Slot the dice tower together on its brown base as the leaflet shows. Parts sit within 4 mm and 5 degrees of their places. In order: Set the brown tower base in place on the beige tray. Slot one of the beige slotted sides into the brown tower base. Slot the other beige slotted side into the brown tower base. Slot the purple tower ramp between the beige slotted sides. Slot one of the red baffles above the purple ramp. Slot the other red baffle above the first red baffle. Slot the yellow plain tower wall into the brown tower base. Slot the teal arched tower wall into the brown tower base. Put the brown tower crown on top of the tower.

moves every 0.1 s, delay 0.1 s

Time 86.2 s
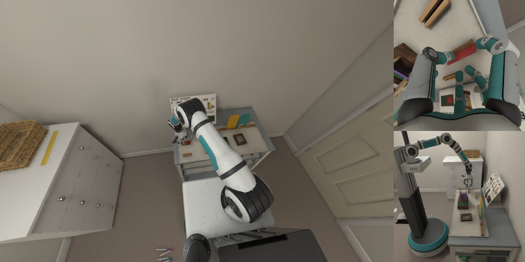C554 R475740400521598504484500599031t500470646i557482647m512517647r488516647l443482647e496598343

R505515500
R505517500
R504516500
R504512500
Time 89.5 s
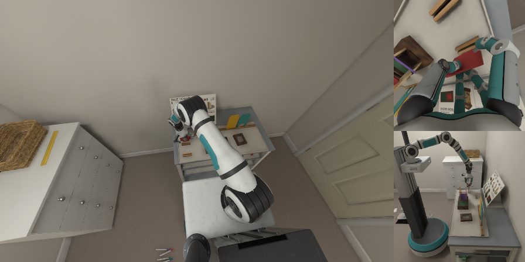C554 R478733400525597503476503597006t500493646i557482647m508511647r493511647l443482647e497593343

R510469493490473484500
R512471491489471483500
R515472490489471482500
R517472489488471481500
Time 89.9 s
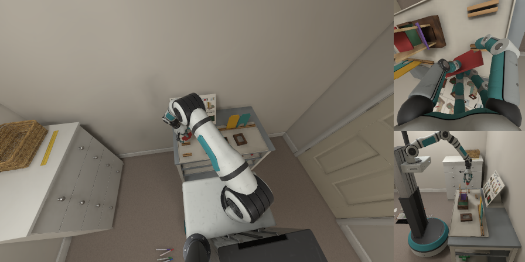C554 R482720397544590503444525579006t500493646i557482647m508511647r493511647l443482647e494588339

R519474488488472481500
R520475488488472480500
R523478488487473479500
R525481489487474479500
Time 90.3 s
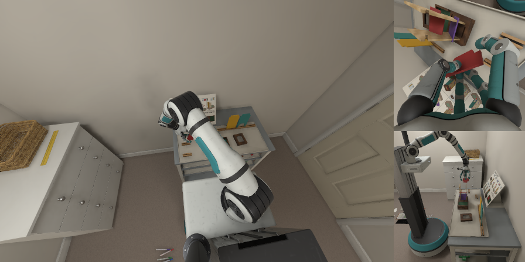C554 R490708393565575512428555542006t500493646i557482647m508511647r493511647l443482647e491582334

R528487490488475479500
R529492492490478480500
R528498495492483484500
R526503498494488488500
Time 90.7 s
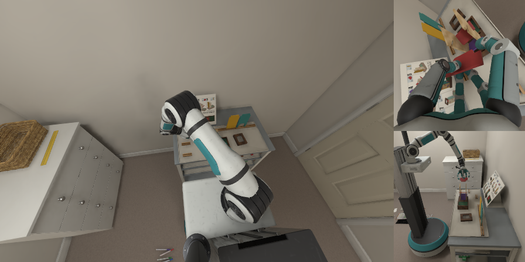C554 R502702389578557527440580504006t500493646i557482647m508511647r493511647l443482647e489580331

R521506499496493493500
R514505500
R508503500500499500500
R505502499
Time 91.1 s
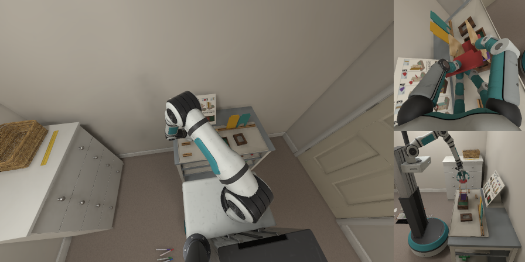C554 R510703389580549533450586492006t500493646i557482647m508511647r493511647l443482647e490581333

R503500499
hold
hold
R503499500500500502500
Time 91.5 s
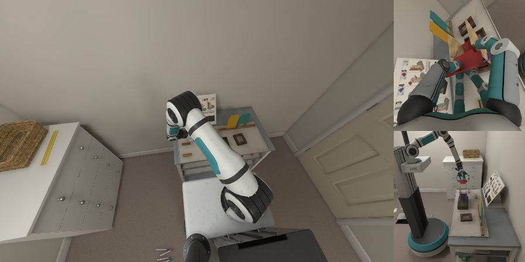C554 R511704390580549534450586492006t500493646i557482647m508511647r493511647l443482647e491582333

R504500500499501504500
R506500500499501506500
R508501501499501507500
R511503501
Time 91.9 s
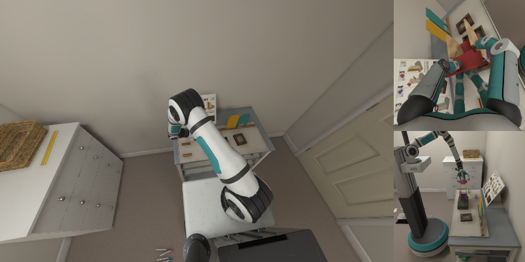C554 R513705390577555533445583491006t500493646i557482647m508511647r493511647l443482647e493579333

R513505501499500502500
R511505501
R509504501
R508503500
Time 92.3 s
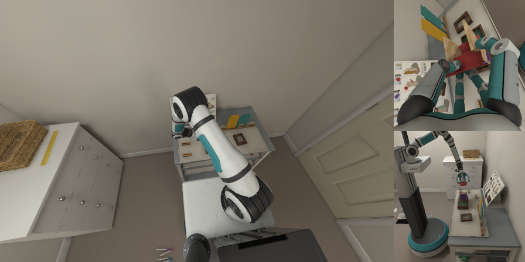C554 R517707391575558532442581490006t500493646i557482647m508511647r493511647l443482647e496578335

R506502500
hold
R502499499
hold
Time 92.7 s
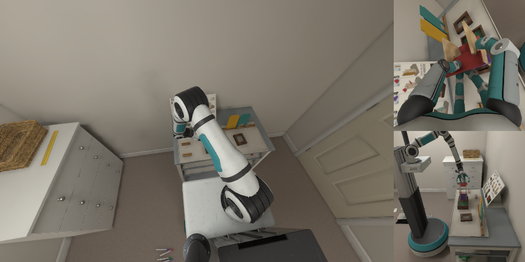C554 R519708391575558532442581490006t500493646i557482647m508511647r493511647l443482647e496579336

hold
R504501499
R507503500
R511504500
